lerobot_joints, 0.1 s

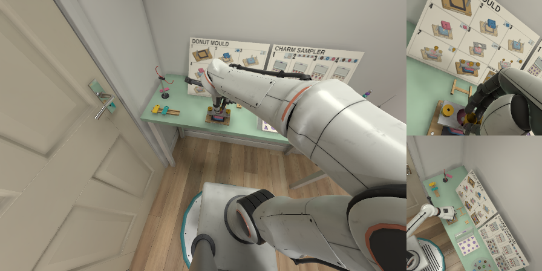R joints -29 -13 126 -52 53 56, 509 150 93, 2 1 -100, 95 -33 2, 14, tips 21 48 176, 34 84 178, 9 83 177, -14 61 80, -31 60 72. Torso joints 330. Base. Camera 10 166 584, 55 7 -83, 13 -99 0
{"j1.pos": -28.6, "j2.pos": -13.0, "j3.pos": 125.7, "j4.pos": -52.4, "j5.pos": 53.2, "j6.pos": 56.1, "grip.pos": 10, "thumb_x.pos": 21.2, "thumb_y.pos": 48.5, "thumb_z.pos": 175.9, "index_x.pos": 34.4, "index_y.pos": 84.5, "index_z.pos": 177.6, "middle_x.pos": 9.0, "middle_y.pos": 83.5, "middle_z.pos": 177.3, "ring_x.pos": -14.2, "ring_y.pos": 61.1, "ring_z.pos": 79.6, "little_x.pos": -31.3, "little_y.pos": 59.8, "little_z.pos": 72.1, "t1.pos": 330.1, "forward.pos": 0.0, "left.pos": 0.0, "turn_left.pos": 0.0}

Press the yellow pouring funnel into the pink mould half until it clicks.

{"j1.pos": -28.6, "j2.pos": -12.9, "j3.pos": 125.6, "j4.pos": -52.3, "j5.pos": 53.3, "j6.pos": 56.0, "grip.pos": 0, "thumb_x.pos": 24.9, "thumb_y.pos": 81.3, "thumb_z.pos": 162.9, "index_x.pos": 30.7, "index_y.pos": 67.2, "index_z.pos": 170.9, "middle_x.pos": 8.2, "middle_y.pos": 69.1, "middle_z.pos": 170.5, "ring_x.pos": -14.3, "ring_y.pos": 61.5, "ring_z.pos": 79.4, "little_x.pos": -30.7, "little_y.pos": 59.8, "little_z.pos": 72.1, "t1.pos": 330.1, "forward.pos": -0.1, "left.pos": 0.1, "turn_left.pos": 0.0}
